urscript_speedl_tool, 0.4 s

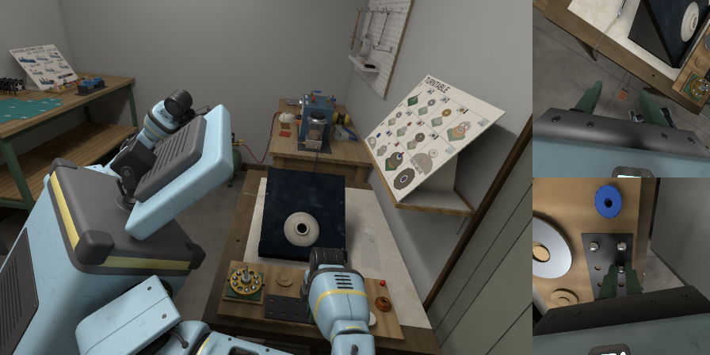R 186 726 488, -1 100 0, 13 0 -99, 15. L -178 476 942, 41 91 10, 25 -1 -97, 65. Base. Camera 756, 4 51 86, 100 -8 0

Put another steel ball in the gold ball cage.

speedl(in_tool([-0.017, -0.014, -0.062, 0.00, 0.00, 0.00]), a=5) # right
rq_move(225) # right
speedl(in_tool([0.000, 0.000, 0.000, 0.00, 0.00, 0.00]), a=5) # left
rq_move(105) # left
set_base([0.000, 0.000, 0.000])
